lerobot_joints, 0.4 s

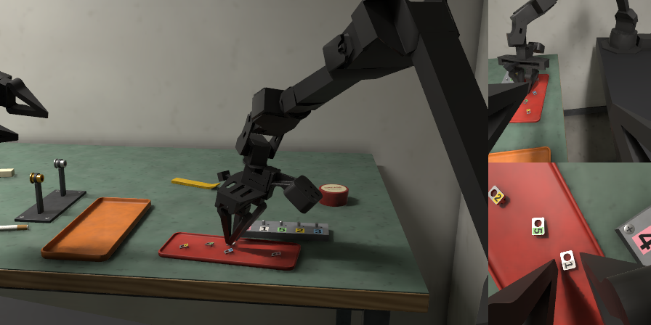R joints 41 37 79 12 53 134, 444 -91 21, 4 26 -96, 99 -16 0, 19. L joints 30 -16 137 91 51 49, 278 160 225, 8 -94 -32, -96 1 -26, 66. Camera -342 -360 384, 92 29 -27, 31 -95 0
{"right_j1.pos": 40.9, "right_j2.pos": 36.5, "right_j3.pos": 78.8, "right_j4.pos": 12.4, "right_j5.pos": 53.4, "right_j6.pos": 133.7, "right_grip.pos": 30, "left_j1.pos": 30.4, "left_j2.pos": -15.7, "left_j3.pos": 136.7, "left_j4.pos": 90.6, "left_j5.pos": 50.6, "left_j6.pos": 48.6, "left_grip.pos": 100}

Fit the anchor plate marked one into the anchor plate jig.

{"right_j1.pos": 41.0, "right_j2.pos": 36.8, "right_j3.pos": 78.7, "right_j4.pos": 12.6, "right_j5.pos": 53.0, "right_j6.pos": 133.7, "right_grip.pos": 30, "left_j1.pos": 30.4, "left_j2.pos": -15.7, "left_j3.pos": 136.7, "left_j4.pos": 90.6, "left_j5.pos": 50.6, "left_j6.pos": 48.6, "left_grip.pos": 100}
